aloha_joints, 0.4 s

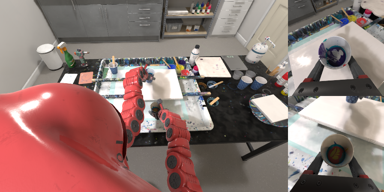R joints -4 11 -26 11 -18 -17 145, 547 332 61, 31 63 -71, 90 -44 0, 60. L joints 69 12 -26 15 -18 -22 148, 696 512 138, 68 18 -71, 26 -96 0, 59. Torso joints 717. Camera 140 54 818, 46 43 -78, 68 -73 0
[1.199, 0.209, -0.448, 0.270, -0.314, -0.392, 2.576, 0.74, -0.069, 0.185, -0.449, 0.200, -0.306, -0.299, 2.526, 0.76, 0.717]

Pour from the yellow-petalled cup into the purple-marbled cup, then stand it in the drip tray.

[1.198, 0.208, -0.448, 0.270, -0.314, -0.390, 2.576, 0.72, -0.069, 0.185, -0.449, 0.201, -0.307, -0.300, 2.526, 0.74, 0.717]
